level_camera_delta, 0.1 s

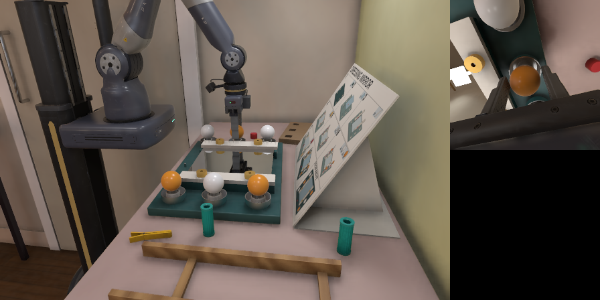R 22 306 910, 0 100 -1, 19 0 98, 53. Base. Camera 375, -2 37 93, 100 5 0

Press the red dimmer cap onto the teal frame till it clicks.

R500484500 B500500500
